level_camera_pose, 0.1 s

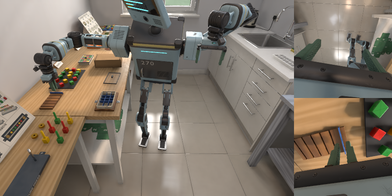R -615 622 928, -1 100 1, 0 -1 100, 16. L 330 375 826, 0 100 0, -98 0 19, 110. Base. Camera 675, 0 60 80, 100 -1 0
R346655482499600501500499600016 L583594457500600500402500519110 B500500500

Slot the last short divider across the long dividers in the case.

R346657482
